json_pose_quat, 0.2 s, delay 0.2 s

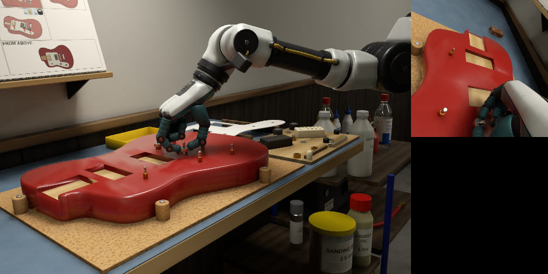R 625 -227 54, 0 0 -100, 100 10 0, 4, tips 17 33 106, 18 60 108, 7 45 69, -10 41 63, -22 41 56. Base. Camera 736 479 258, -21 -95 -24, -97 22 -4
{"arm": {"position": [0.625, -0.227, 0.054], "rotation": [0.000, 0.673, 0.740, -0.001], "gripper": 0.004, "thumb": [0.017, 0.033, 0.106], "index": [0.018, 0.060, 0.108], "middle": [0.007, 0.045, 0.069], "ring": [-0.010, 0.041, 0.063], "little": [-0.022, 0.041, 0.056]}, "base": [0.000, 0.000, 0.000]}

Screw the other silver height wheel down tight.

{"arm": {"position": [0.626, -0.227, 0.053], "rotation": [0.000, 0.672, 0.740, 0.000], "gripper": 0.010, "thumb": [0.016, 0.030, 0.106], "index": [0.020, 0.065, 0.108], "ring": [-0.010, 0.041, 0.062], "little": [-0.021, 0.041, 0.056]}}
